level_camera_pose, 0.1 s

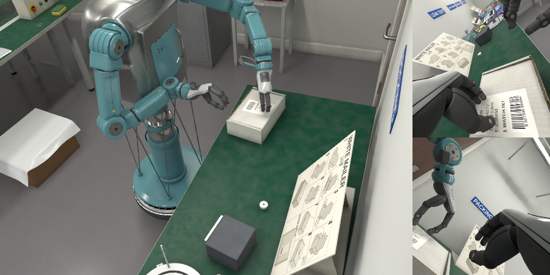R -32 928 1133, 71 57 -42, 49 -82 -29, 21, tips 15 29 124, 21 65 125, 4 65 125. L 126 985 1180, 0 100 -5, -8 5 100, 37, tips 15 -22 124, 21 -72 125, 4 -76 127. Base. Camera 1880, -7 69 72, 99 10 0
R492732533571557458549418471021t500500500i500500500m500500500 L531746545500600495492505600037t500500500i500500500m500500500 B500500500

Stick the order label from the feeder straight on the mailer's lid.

R485730522568561459553421469021 L528746547500600501492499600036m500503498
